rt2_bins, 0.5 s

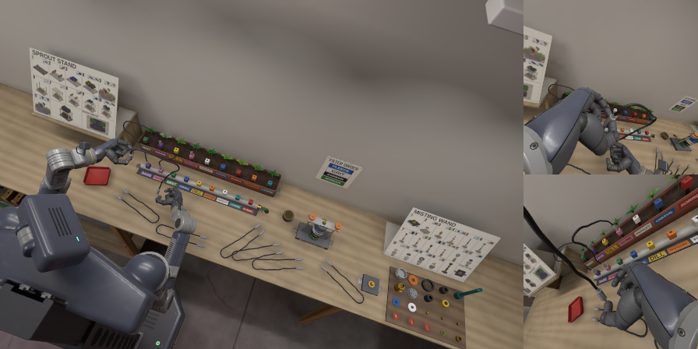R 460 -23 177, 8 95 -29, 92 -19 -35, 18, tips 17 24 106, 17 70 108, 7 44 74, -10 40 66, -21 39 60. L 455 50 436, 20 -82 -54, -97 -26 2, 2, tips 19 -34 106, 19 -56 108, 6 -45 63, -10 -43 56, -22 -42 51. Base. Camera -73 -466 1471, 53 3 -85, 30 -94 15

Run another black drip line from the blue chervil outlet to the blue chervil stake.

0 129 137 135 120 140 127 208 128 128 128 128 128 128 128 128 128 128 128 128 128 128 128 128 128 128 128 128 128 255 128 128 128 128 128 128 128 128 128 128 128 128 128 128 128 128 128 128
